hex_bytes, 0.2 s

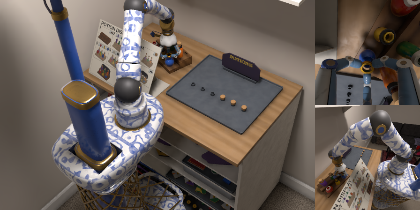R -32 1330 1676, 0 100 1, 85 -1 53, 26, tips 0 -22 131, 18 9 131, -18 10 131. Base. Camera 1409, -5 71 70, 100 7 0

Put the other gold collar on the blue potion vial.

8017FD83A80281B802EBD800800800800800800800800800800800800
